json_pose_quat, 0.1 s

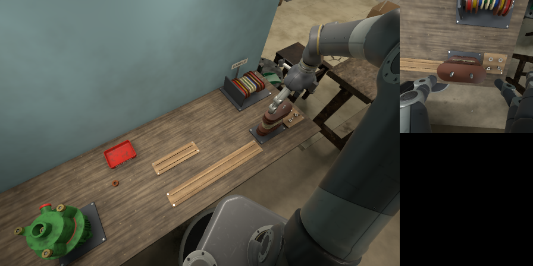R 624 120 226, 0 0 -100, 89 -45 0, 132, tips 0 -79 176, 30 124 157, 0 76 178, -30 124 157. Base. Head 29 60. Camera -1 189 846, 44 24 -87, 49 -87 0
{"arm": {"position": [0.624, 0.120, 0.226], "rotation": [0.002, -0.851, -0.525, 0.000], "gripper": 0.132, "thumb": [0.000, -0.079, 0.176], "index": [0.030, 0.124, 0.157], "middle": [0.000, 0.076, 0.178], "ring": [-0.030, 0.124, 0.157]}, "base": [0.000, 0.000, 0.000], "head": [0.507, 1.049]}

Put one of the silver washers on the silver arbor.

{"arm": {"position": [0.634, 0.116, 0.226], "rotation": [0.002, -0.844, -0.536, 0.000], "gripper": 0.116, "thumb": [0.000, -0.072, 0.176], "middle": [0.000, 0.065, 0.178], "ring": [-0.030, 0.124, 0.158]}}
